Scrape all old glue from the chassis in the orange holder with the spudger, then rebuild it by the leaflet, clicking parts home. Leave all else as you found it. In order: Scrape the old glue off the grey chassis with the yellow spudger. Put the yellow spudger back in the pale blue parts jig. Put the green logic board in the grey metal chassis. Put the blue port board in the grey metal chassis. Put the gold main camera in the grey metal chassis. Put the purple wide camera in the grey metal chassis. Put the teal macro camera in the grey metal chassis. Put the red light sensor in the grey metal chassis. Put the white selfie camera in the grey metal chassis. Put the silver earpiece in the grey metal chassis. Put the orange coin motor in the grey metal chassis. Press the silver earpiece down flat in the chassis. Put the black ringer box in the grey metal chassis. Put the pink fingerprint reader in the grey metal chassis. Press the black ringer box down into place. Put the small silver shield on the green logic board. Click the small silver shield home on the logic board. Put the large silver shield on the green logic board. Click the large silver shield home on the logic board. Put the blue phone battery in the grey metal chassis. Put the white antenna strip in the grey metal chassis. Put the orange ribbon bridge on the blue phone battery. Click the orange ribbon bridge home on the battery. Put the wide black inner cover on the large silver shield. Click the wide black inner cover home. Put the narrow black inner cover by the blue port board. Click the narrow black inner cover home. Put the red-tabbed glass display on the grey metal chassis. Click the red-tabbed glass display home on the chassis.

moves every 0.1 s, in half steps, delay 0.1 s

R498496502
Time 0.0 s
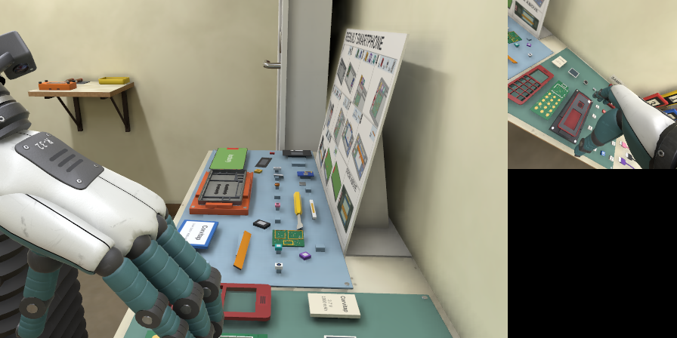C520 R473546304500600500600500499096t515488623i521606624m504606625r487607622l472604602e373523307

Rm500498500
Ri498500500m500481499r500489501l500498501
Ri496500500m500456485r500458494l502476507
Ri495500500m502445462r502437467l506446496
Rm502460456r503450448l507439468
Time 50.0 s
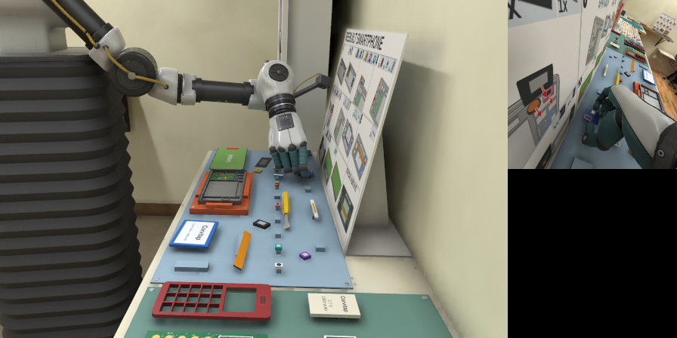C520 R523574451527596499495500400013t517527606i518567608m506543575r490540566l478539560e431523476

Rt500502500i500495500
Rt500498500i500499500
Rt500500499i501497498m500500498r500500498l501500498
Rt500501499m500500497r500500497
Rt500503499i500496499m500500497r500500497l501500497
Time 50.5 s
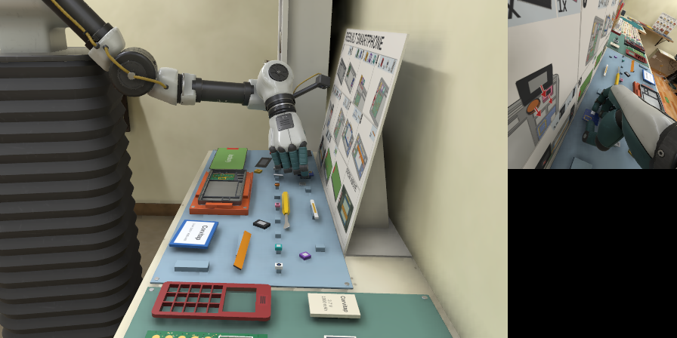C520 R523574451527596499495500400011t518528606i518563607m506543573r490540565l479539559e431523476

Rm500500497r500500497
Rm500500497r500500497l500500498
Rm500500497r500500497l500500498
Rm500500497r500500497l500500498
hold
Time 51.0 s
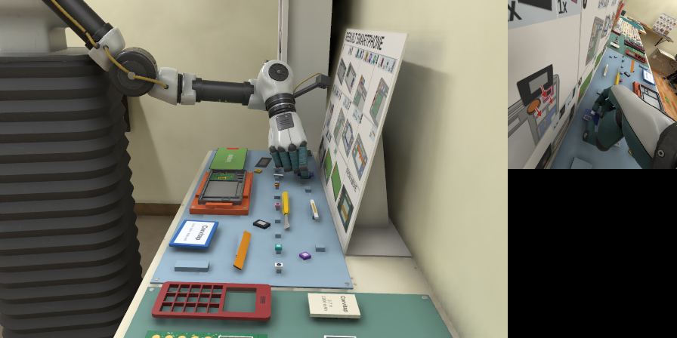C520 R523574451527596499495500400010t518529607i518564608m506543568r490540560l479539555e431523476

R498488500m500501498r500501498l500501498
R498470500
R483456489
R454458467500498502500m500500499r500502499
R428468442498500504500
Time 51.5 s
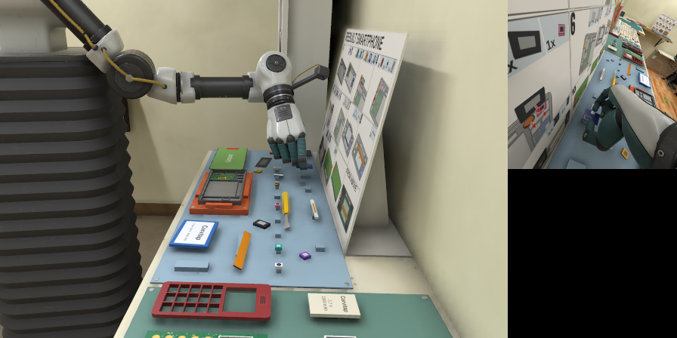C520 R519568447527596499496500400010t518529607i518564608m506544566r490541558l479540553e427526474

R411482427498500504500
R405494424500500504500
R405498424500500506500
R405496424500500506500
R405496426500500506500
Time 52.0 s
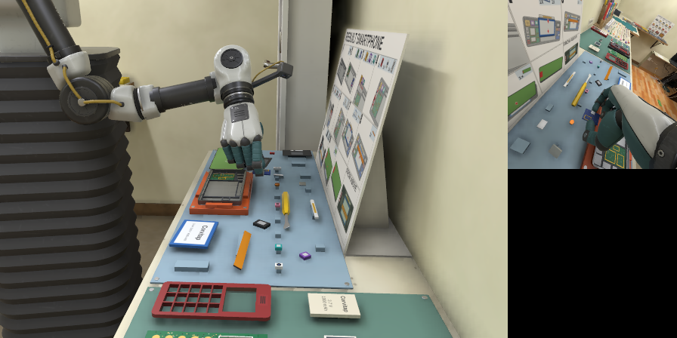C520 R495566427523597499496500400010t518529607i518564608m506544565r490542558l478540553e406537457

R413498431
R426502441498500504500
R445508457
R471516478
R490518493
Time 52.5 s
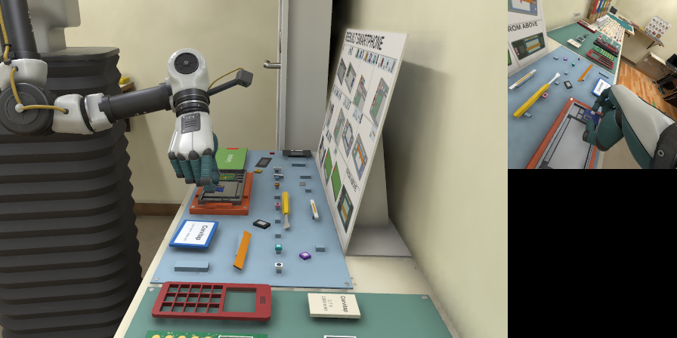C520 R478568413520598499496500400010t518529607i518564608m506544565r490542558l478540553e391537441

hold
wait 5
R500498502
hold
hold
hold
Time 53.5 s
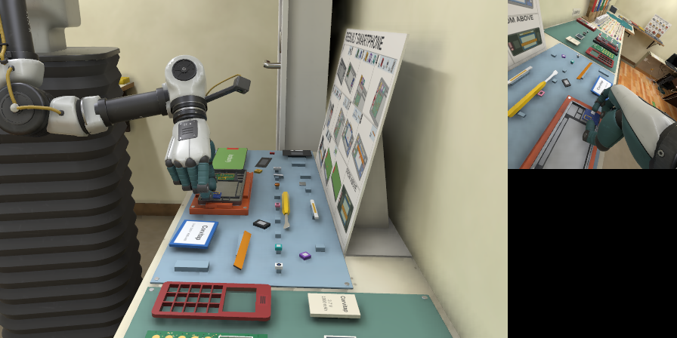C520 R477570413520598499496500400010t518529607i518564608m506544565r490542558l478540553e389537440

hold
hold
hold
R502500504500502500500
R502504504
R500502504500502498500
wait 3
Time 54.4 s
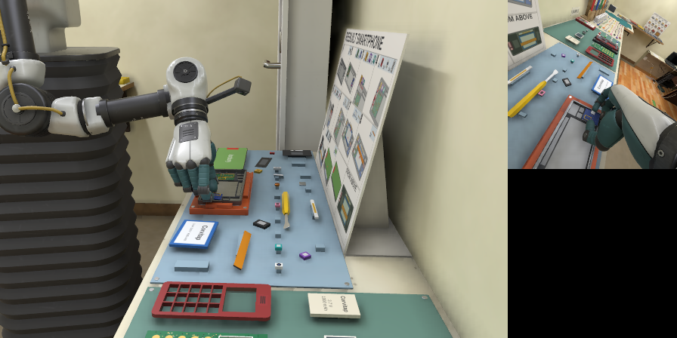C520 R478571413521598499494500400010t518529607i518564608m506544565r490542558l478540553e389537441

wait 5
Rt499501499i500498499
Rt501500500i500499500
Rt500498500i500502500
Rt500496500i500504500
Rt499497500m500500501r500499501l500500501
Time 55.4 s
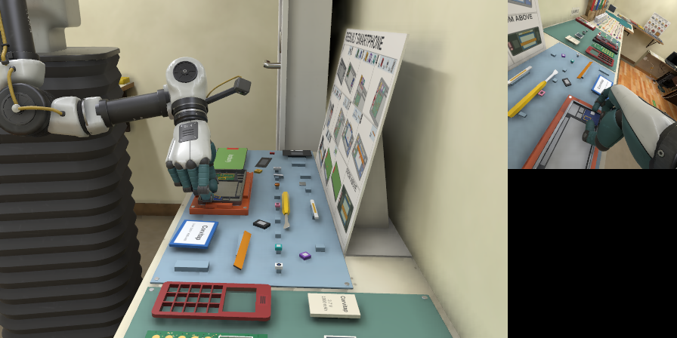C520 R478571413521598499494500400013t518527607i518565608m506544565r490542558l478540553e389537441

Rm500499505r500500502l500500502
Rm500500506r500500502
Rm500500506r500497504
Rm500500504r500497504l500500502
hold
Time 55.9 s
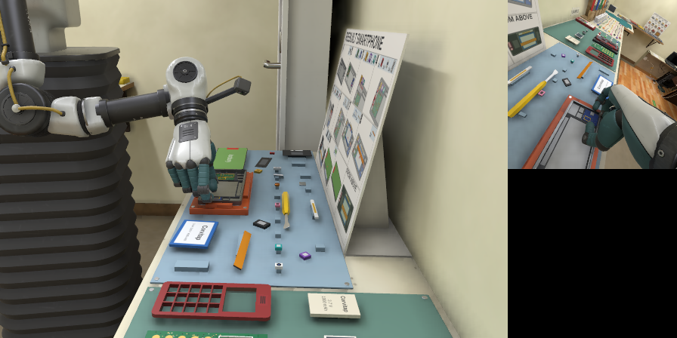C520 R478571413521598499494500400015t517526607i518568608m506544573r491539562l478540555e389537441

Rr500500502
R500488502500498502500m500500501r500501503l501499503
R502472506500496502500
R512466527500484502500t500502499i500498499
R528476560502464506500t500504499i500496498m500500498r499501498l500500499
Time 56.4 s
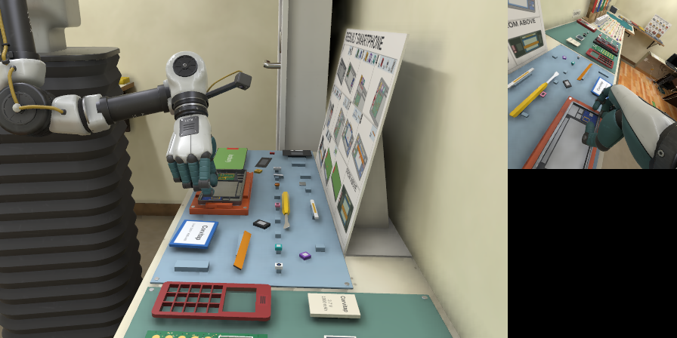C520 R479567415520598500500500400015t517526606i518567608m506543574r491540566l479539559e390537442

R539486584503446510500t500501500i500499500m500501500r499500500l500500501
R542492590501436512500t500503499i500498499m500500499r500500499l500500499
R541496586499434514500t500502501i500499501m500500501r500500501l500500501
R539498582499434514500t500501500i500498500
R539498582499432512500i500499501m500500501
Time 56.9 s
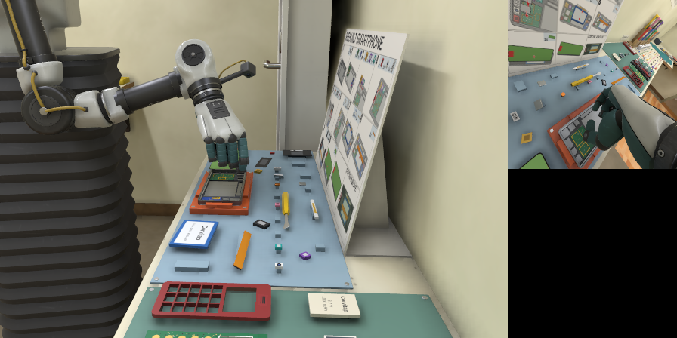C520 R488565435507599507548503412010t517530606i518565608m506543573r490540566l479539559e395539455

R539498586497434510500t500501499i500498499
R537500584495440508500t501500500i500500501
R533508576495450508500i500501500
R524516557496466504500t500500501i500501500
R512522529498484502500
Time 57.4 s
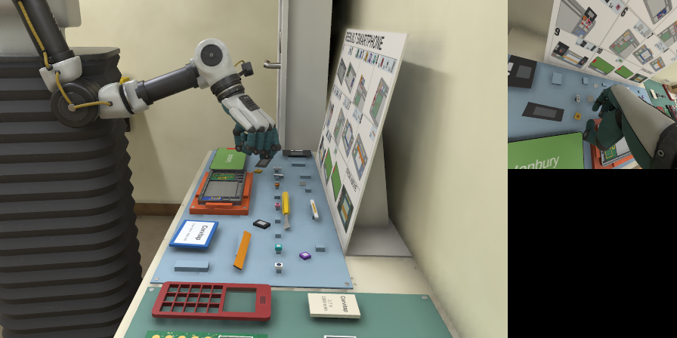C520 R498567457494600503586507450009t518530606i518565608m506543574r490540566l479540559e402538471

R503520510500496500500
hold
R498500500
hold
hold
hold
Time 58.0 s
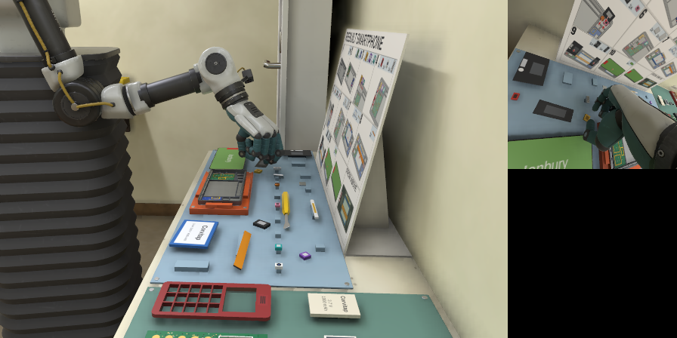C520 R499570458494600503587507452009t517530607i518565608m506543574r490540566l479540559e402538471

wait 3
R498506500500498500500
R498516500
R498520500
R498518502
R498512502
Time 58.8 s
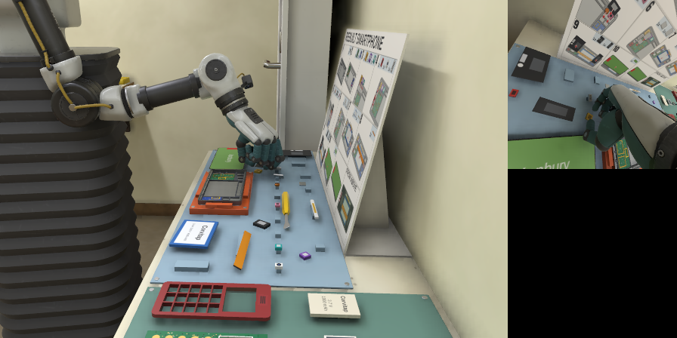C520 R498575458494600503588507453009t517530607i518565608m506543574r490540566l479540559e401538471

R498506502t500505500i500495500
hold
Ri500495500
R500498500i501495500
Ri501495500
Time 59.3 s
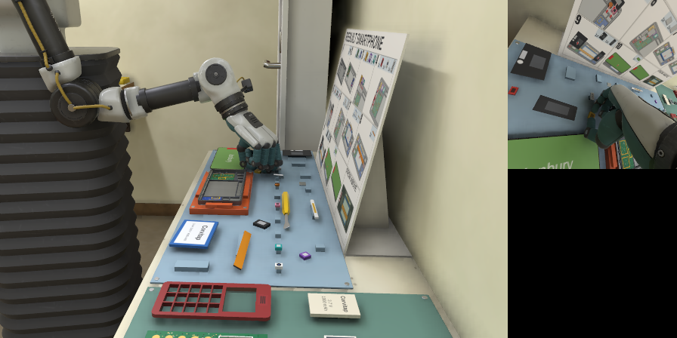C520 R498576458494600503588507453002t517534607i518559608m506543574r490540566l479540559e401538470

R498498502t500498499i500499499
Rt500502498i500498498m500500498r500500498l500500498
Rt501502498m500500497r500500497
Rt501504498i501497499m500500497l501500497
R500498502m500500497r500500497
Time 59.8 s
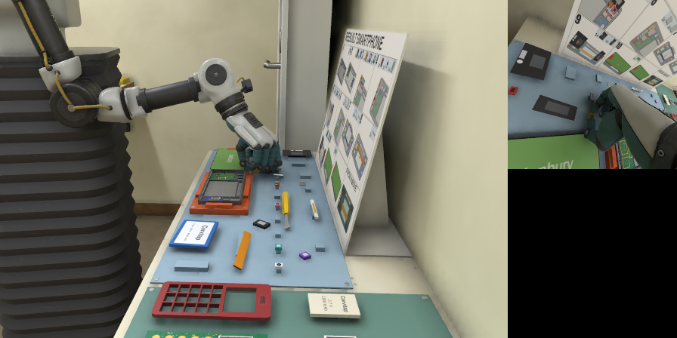C520 R498576458494600503588507453003t518533606i518558608m506544572r490540564l478540558e401538470

Rm500500497r500500497l501501498
Rm500500497l500500498
Rm500500497r500501497l500500498
hold
Rt500503499m500501498l500501498
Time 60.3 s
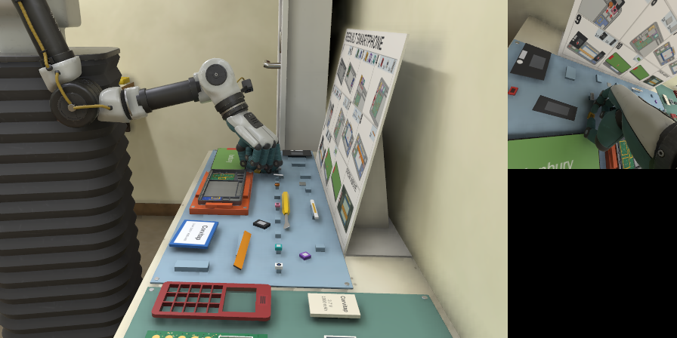C520 R499576458494600503588507453003t518534606i519558608m506544566r490541559l478540554e401538470

hold
Rr500501499
R498496502
R498484502500502500500
R498470500500508498500
R498460500500528496500
R496460498502548496500
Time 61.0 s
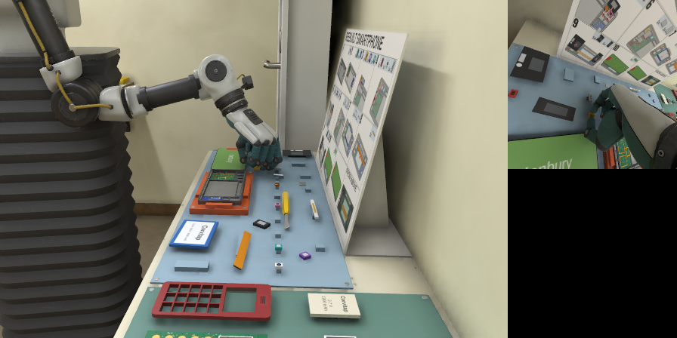C520 R498572458495600504585507448003t518533606i519558608m506545566r490542558l478541553e402538472

R489466489502560494500
R483476479501564492500
R476484473499566492500
R476492473499566492500
R476496473498566494500
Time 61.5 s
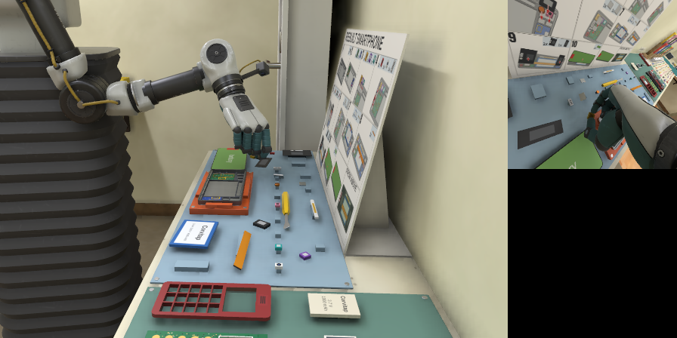C520 R495566453504600506545503411003t518533606i519558608m506545566r490542558l478541553e404537476

R476498473498564494500
R476502475498556494500
R479508477498544496500
R485514485498524498500
R491516491498508500500
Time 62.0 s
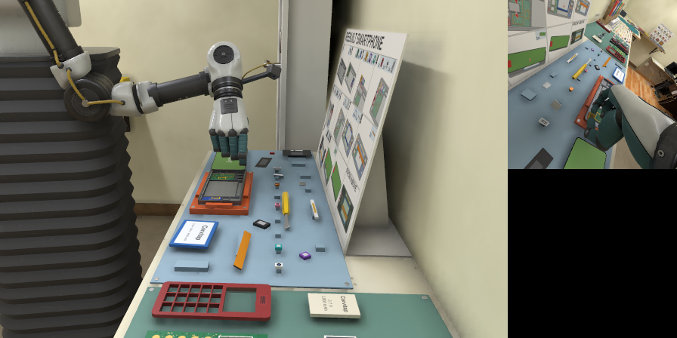C520 R490567447511599501499501400003t518533606i519558608m506545566r490542558l478541553e406536475

R494512496
hold
hold
hold
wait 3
R500498504500502500500
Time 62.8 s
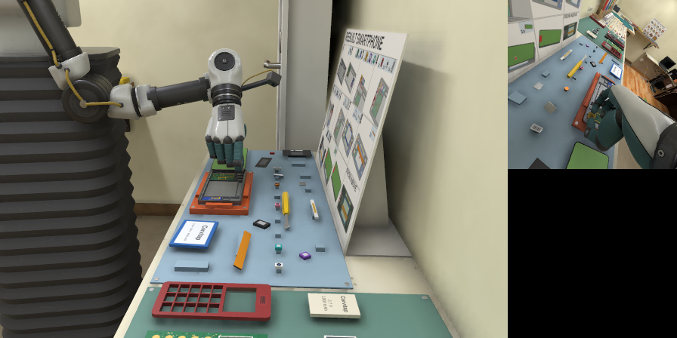C520 R489570445510599499496500400003t518533606i519558608m506545566r490542558l478541553e406537474

R500500506
R500502506
R498502504
R498500502
R498498500
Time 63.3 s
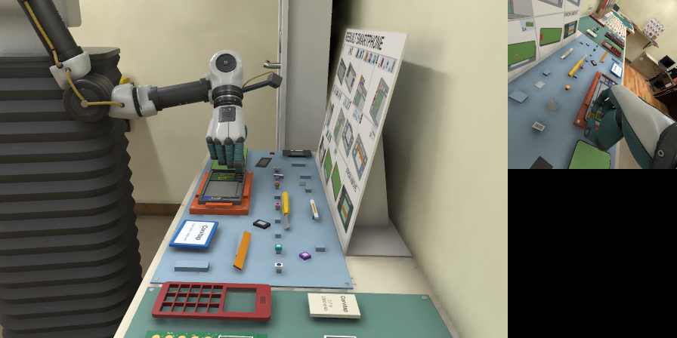C520 R489571446510599499495500400003t518533606i519558608m506545566r490542558l478541553e406537474

hold
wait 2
Rt501502499i500498499
Rt500501500i500499500
Rt500498500i500502500
Rt500496500i500504500
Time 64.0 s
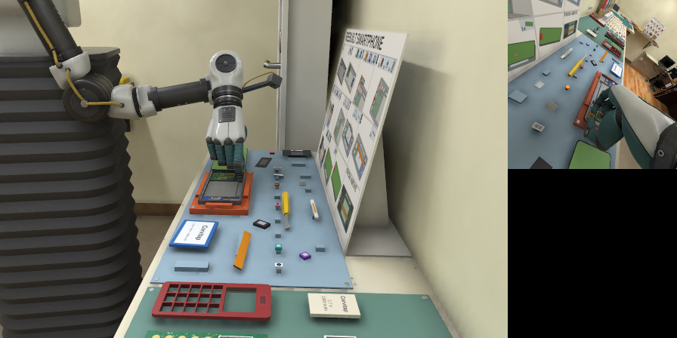C520 R489571446510599499495500400003t518533607i519558608m506545566r490542558l478541553e406537474

Rt500497500i500505500m500500501r500500501l500500501
Rt500499500i499503500m500499504r500500503l500500503
Rm500500506r500500504
Rm500500506l500500503
Rm500500504r500500502
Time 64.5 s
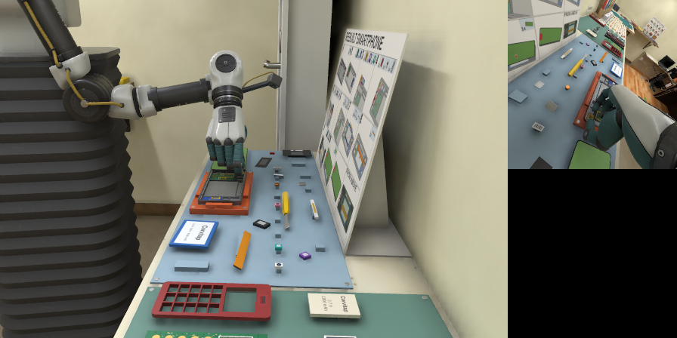C520 R489571446510599499495500400008t518531606i518563608m506544571r490542562l478541556e406537474

Rr500500502l500500502
Rm500500501
R500488498m500500501r500500502
R501470492l500499501
R510464467500494500500r500499501
R524474428500486500500r500499501
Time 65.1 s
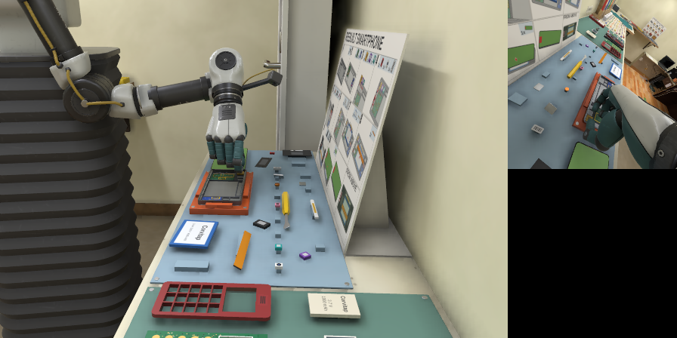C520 R489568445511599499495500400008t518531606i518563608m506544574r490542565l478541558e407536473

R534488398500480500500l501499501
R539494383500476502500
R539496381500472502500
R539494383498470500500
R537496383498468500500
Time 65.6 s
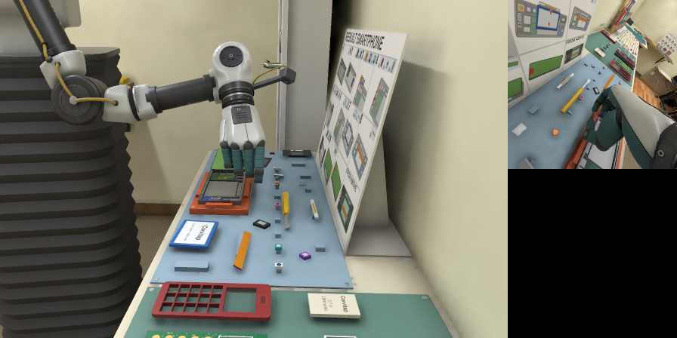C520 R498566419509600502514501401008t518531606i518563608m506544574r490541566l479539559e411534450

R539496381498468500500
R539496381500470500500
R539494383500472500500
R535498392498476500500
R530504408498482500500
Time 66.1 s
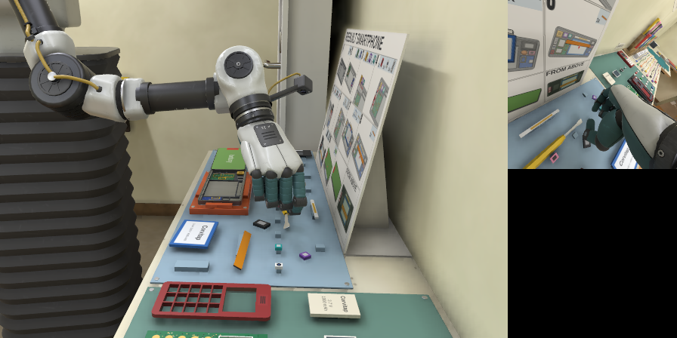C520 R509566387507600504541501409008t518531606i518563608m506544574r490541566l479539559e416523427

R520516437498488500500
R510524469
R502524494
hold
hold
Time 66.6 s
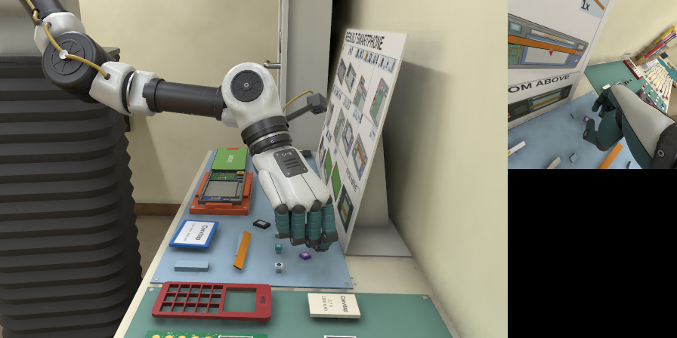C520 R514571372506600504549500413008t518531606i518563608m506544574r490541566l479539559e425516425

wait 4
R496496502
hold
hold
R496494502
hold
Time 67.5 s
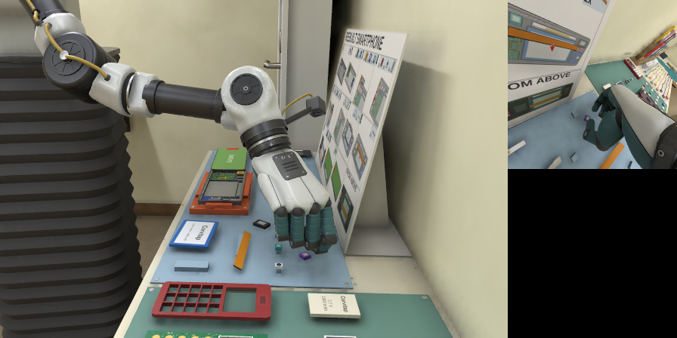C520 R514571372506600503549500413008t518531606i518563608m506544574r490541566l479539559e424516425

hold
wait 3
R500504502500496500500
R500514502500494500500
R498518502
R496514502
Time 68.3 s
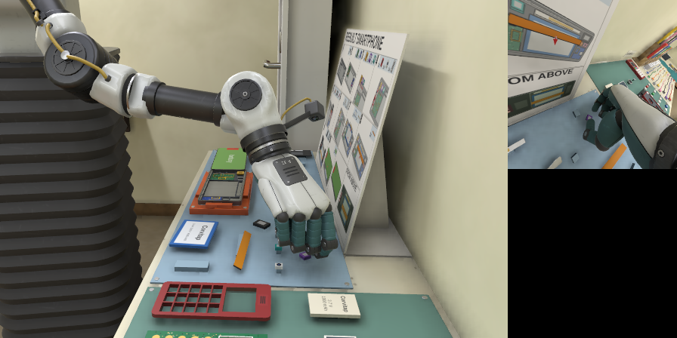C520 R514573372506600504551500414008t518531606i518563608m506544574r490541566l479539559e425516425

R498508502
R498504502
hold
Rt500505500i501495500
R496496502
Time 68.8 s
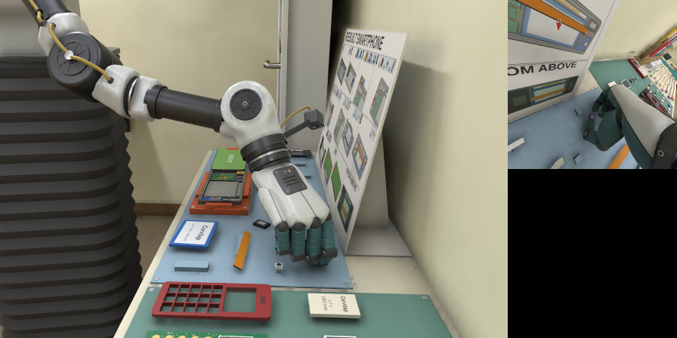C520 R514576372506600504551500414008t518531606i518563608m506544574r490541566l479539559e426516426

Ri501495500
Ri500495500
Rt500498499i500499499
R498496502t500501498i500497498m500500498r500500498l500500498
Rm500500497r500500497
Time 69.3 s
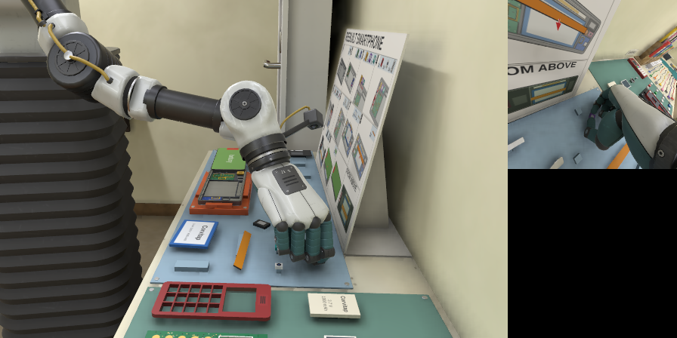C520 R514576372506600504551500414002t518534606i519557608m506544574r490541565l479539559e426516426

Rt500503499i500497499m500500497l501500497
Rm500500497r500500497
Ri501496498m500500497r500500497l501501498
Rm500500497l500500498
R498494502m500500497r500501497l500501498
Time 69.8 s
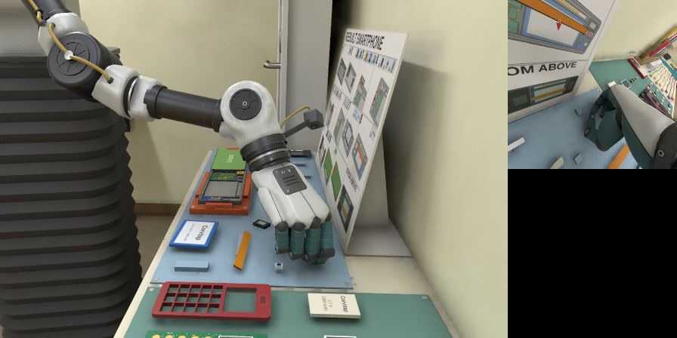C520 R514576372506600504551500414002t518534606i519557608m507544569r490541561l479540555e426516426

R498476502
R495456508500504498500
R484448535502510500500
R472454568502516500500m500500499r499501499l500501499
R464470596504522500500
